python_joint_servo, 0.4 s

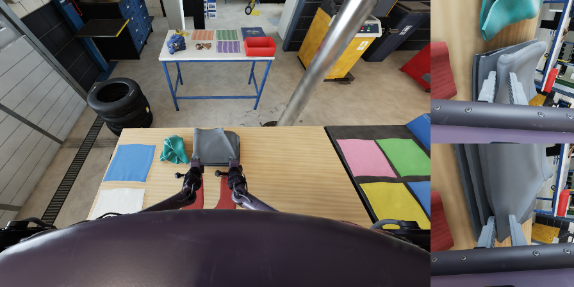R joints 2 16 -55 72 36 -21 123, 495 -97 853, 82 1 -57, 57 1 82, 21. L joints 7 20 -63 72 39 -25 -50, 496 105 854, 82 0 -57, 57 0 82, 20. Torso joints 943. Base. Head 0 58. Camera 122 0 1639, 53 0 -85, 0 -100 0
right.servo_j([0.041, 0.278, -0.955, 1.253, 0.632, -0.373, 2.139])
right.gripper.move(0.021)
left.servo_j([0.115, 0.347, -1.096, 1.254, 0.673, -0.431, -0.871])
left.gripper.move(0.020)
torso.move(0.943)
base.move(0.000, 0.000, 0.000)
head.move(0.001, 1.011)

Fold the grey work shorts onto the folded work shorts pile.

right.servo_j([0.043, 0.291, -0.944, 1.294, 0.624, -0.401, 2.123])
right.gripper.move(0.036)
left.servo_j([0.120, 0.362, -1.085, 1.295, 0.658, -0.463, -0.881])
left.gripper.move(0.037)
